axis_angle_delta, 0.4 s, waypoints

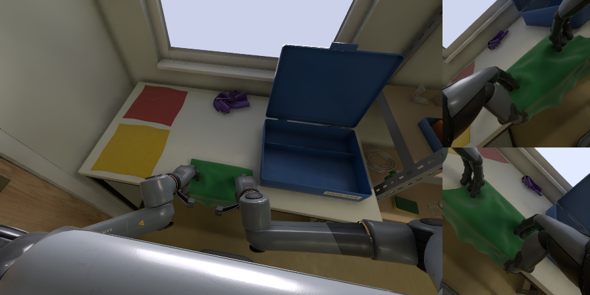R 365 -12 816, 0 2 -100, 99 14 0, 67, tips 17 6 124, 27 88 125, 6 92 124, -16 87 121. L 367 168 818, -2 -5 -100, -99 14 2, 60, tips 17 -10 124, 27 -83 125, 6 -90 124, -16 -85 121. Base. Head 10 56. Camera 119 12 1477, 55 10 -83, 17 -99 0

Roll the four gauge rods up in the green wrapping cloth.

right position: -0.4 -0.1 -0.2; rotation: -0.81 -0.17 -0.56 0.2; gripper: 6.4; thumb: 0.0 -0.1 0.0; index: 0.0 -0.1 0.0; middle: 0.0 -0.7 0.1; ring: 0.0 0.0 0.0
left position: -0.2 0.2 -0.2; rotation: 0.17 -0.90 0.41 0.2; gripper: 6.2; thumb: 0.0 0.3 0.0; index: 0.0 -0.4 0.0; middle: 0.0 0.5 0.1; ring: 0.0 -0.2 0.0
base: -0.1 0.0 0.0
head: -0.4 0.2
